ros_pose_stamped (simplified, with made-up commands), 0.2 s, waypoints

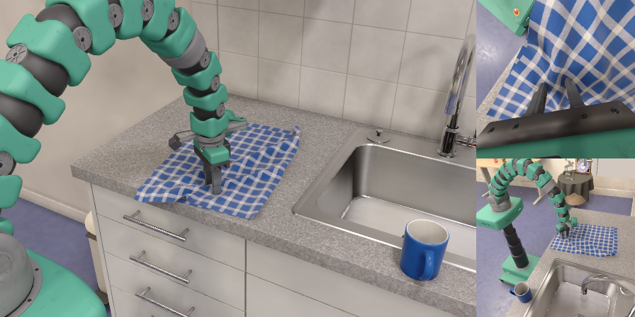R 615 -52 14, 1 -1 -100, 56 83 0, 36. Camera -257 -625 713, 74 43 -51, 49 -87 -1
pose: {position: {x: 0.6147, y: -0.0523, z: 0.0141}, orientation: {x: 0.291, y: 0.957, z: -0.003, w: 0.006}}
gripper: {position: 0.0355}

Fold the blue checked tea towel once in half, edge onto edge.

pose: {position: {x: 0.6121, y: -0.0555, z: 0.0117}, orientation: {x: 0.292, y: 0.956, z: -0.004, w: 0.006}}
gripper: {position: 0.0415}
